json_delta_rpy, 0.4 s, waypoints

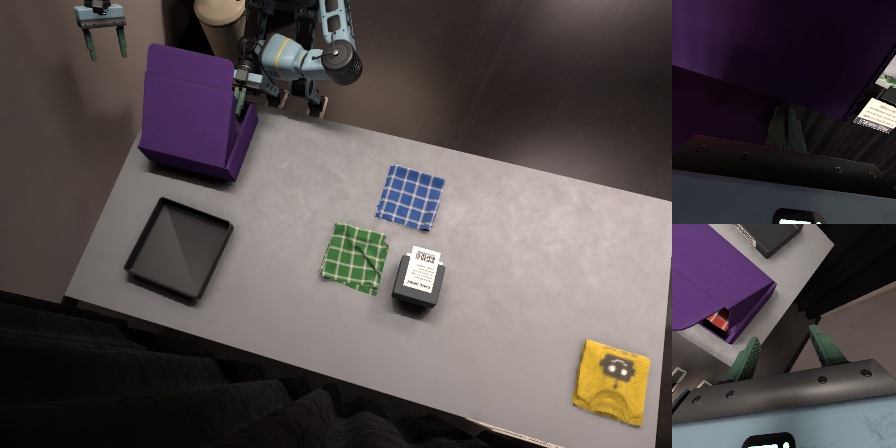R 550 -229 1071, 63 11 -77, 65 -62 44, 68. L 562 113 938, 99 10 -3, -10 98 -14, 2. Base. Camera 1167 643 2142, -28 -12 -95, -28 96 -4

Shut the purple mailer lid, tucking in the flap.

{"right": {"position": {"x": 3.5, "y": 23.9, "z": 31.6}, "rotation": {"roll": -8.6, "pitch": 3.6, "yaw": 9.8}, "grip": 0.66}, "left": {"position": {"x": -0.2, "y": 0.0, "z": -0.1}, "rotation": {"roll": -0.1, "pitch": -0.6, "yaw": -0.5}, "grip": 0.01}, "base": {"forward": 0.5, "left": 0.1, "turn_left": 0.0}}
